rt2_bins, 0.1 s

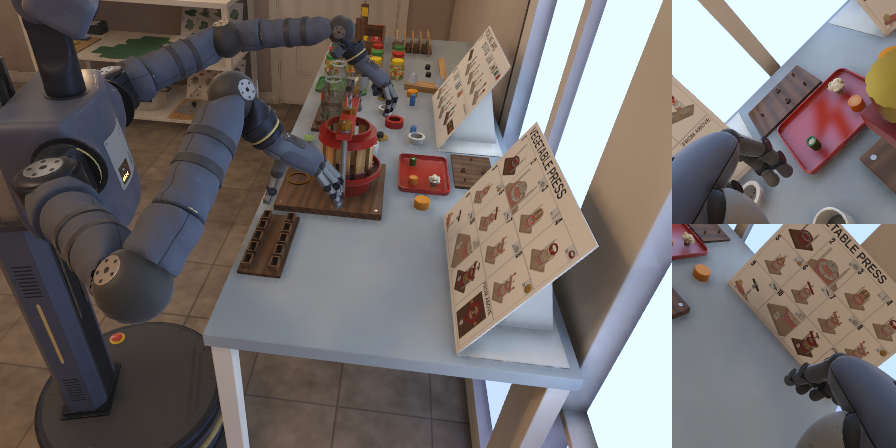R 479 -248 203, 0 0 -100, 100 0 0, 96, tips 15 -12 123, 21 106 124, 4 106 125, -13 107 122, -28 104 102. L 725 271 139, 0 0 -100, -90 43 0, 60, tips 15 -9 124, 24 -84 125, 6 -84 125, -10 -41 65, -21 -40 59. Base. Camera 406 -992 689, 15 80 -59, 99 -15 4

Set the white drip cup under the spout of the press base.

0 128 128 128 128 128 128 0 128 128 128 128 128 128 128 128 128 128 128 128 128 128 128 128 128 113 128 128 128 95 128 128 128 128 128 128 128 128 128 128 128 128 128 128 128 128 128 128
